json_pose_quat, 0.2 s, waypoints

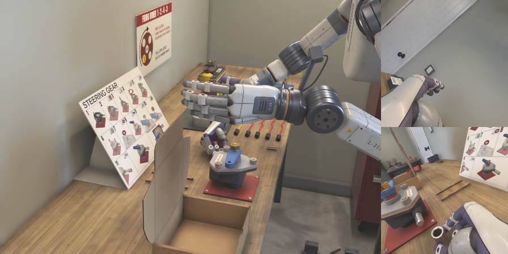R 478 -81 31, -58 58 -57, 70 71 0, 9, tips 15 29 124, 15 62 126, 6 44 68, -9 41 59, -21 40 54. L 400 467 458, 91 -40 3, -40 -91 -9, 96, tips 15 12 123, 21 -106 124, 4 -106 125, -13 -107 122, -28 -104 102. Base. Camera 199 1282 725, 25 -88 -39, -96 -29 2
{"right": {"position": [0.478, -0.081, 0.031], "rotation": [0.429, -0.338, -0.819, -0.176], "gripper": 0.009, "thumb": [0.015, 0.029, 0.124], "index": [0.015, 0.062, 0.126], "middle": [0.006, 0.044, 0.068], "ring": [-0.009, 0.041, 0.059], "little": [-0.021, 0.040, 0.054]}, "left": {"position": [0.400, 0.467, 0.458], "rotation": [0.116, 0.675, -0.174, 0.708], "gripper": 0.096, "thumb": [0.015, 0.012, 0.123], "index": [0.021, -0.106, 0.124], "middle": [0.004, -0.106, 0.125], "ring": [-0.013, -0.107, 0.122], "little": [-0.028, -0.104, 0.102]}, "base": [0.000, 0.000, 0.000]}

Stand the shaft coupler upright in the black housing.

{"right": {"position": [0.479, -0.081, 0.042], "rotation": [0.424, -0.336, -0.822, -0.179], "gripper": 0.000, "thumb": [0.018, 0.055, 0.114], "index": [0.020, 0.037, 0.115], "middle": [0.006, 0.044, 0.065], "ring": [-0.010, 0.042, 0.057], "little": [-0.021, 0.040, 0.052]}}
